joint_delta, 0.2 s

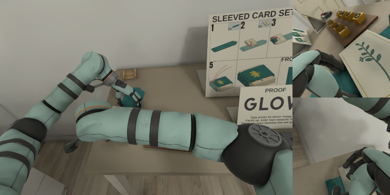R joints 104 -8 -72 72 72 -83 85, 404 301 28, 1 1 -100, 71 71 2, 24, tips 11 15 89, 13 67 91, 5 36 62. L joints 53 58 -17 83 133 -109 -18, 547 282 14, -11 -4 -99, -18 98 -2, 55, tips 13 -6 105, 18 -73 105, 3 -73 105. Torso joints 133. Base. Head 22 30. Camera 220 34 441, 64 32 -70, 36 -93 -10

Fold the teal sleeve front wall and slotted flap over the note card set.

R517515483529513502527501t498498500i500500500m500500501 L494497498497496501497499t504499500i500500500m501501501
